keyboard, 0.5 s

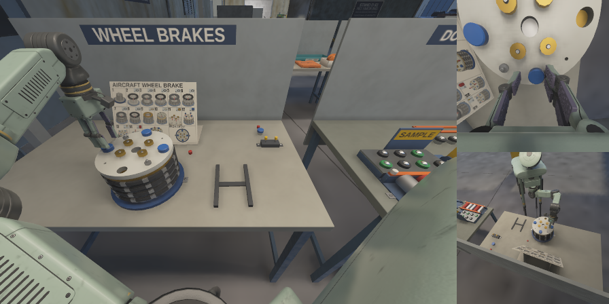R -397 307 439, 1 100 0, -16 0 -99, 45. Base. Head -34 40. Camera 510, 0 64 77, 100 0 0

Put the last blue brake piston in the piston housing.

> d103 r7 w52 e7
